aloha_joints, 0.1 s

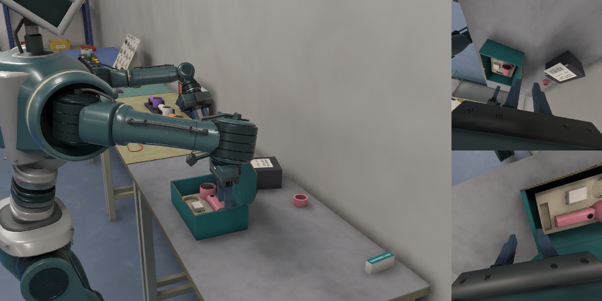R joints 82 40 -101 106 -103 75 -99, 434 -157 115, 4 -1 -100, 22 97 0, 42. L joints 71 40 -67 65 109 -79 -72, 573 198 209, 0 -61 -79, 100 0 0, 24. Torso joints 465. Base. Camera -158 -1112 706, 49 79 -36, 85 -53 -1
[1.238, 0.705, -1.178, 1.130, 1.895, -1.386, -1.252, 0.22, 1.430, 0.704, -1.771, 1.842, -1.796, 1.314, -1.735, 0.38, 0.465, 0.000, 0.000, 0.000]

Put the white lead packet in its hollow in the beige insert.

[1.238, 0.705, -1.178, 1.130, 1.894, -1.386, -1.252, 0.22, 1.438, 0.842, -1.774, 1.863, -1.801, 1.299, -1.828, 0.37, 0.465, 0.000, 0.000, 0.000]
